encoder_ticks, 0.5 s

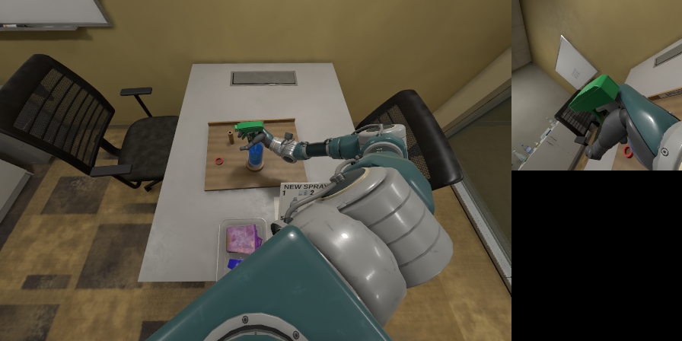R joints 18 61 -64 77 54 49 90, 519 -273 274, 45 89 -1, 88 -45 14, 39, tips 4 -10 120, 19 41 115, 5 47 120, -9 18 68, -24 17 73. Torso joints 901. Base. Head -37 62. Camera 105 -45 853, 37 -28 -88, -60 -80 0
2248,2739,1321,2925,2662,2609,3069,39,4,-10,120,19,41,115,5,47,120,-9,18,68,-24,17,73,901,0,0,2048,1628,2753

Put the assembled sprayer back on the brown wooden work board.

2240,2723,1320,2918,2660,2606,3048,38,5,-10,120,20,38,113,5,47,120,-10,22,61,-22,15,70,901,0,0,2048,1629,2753
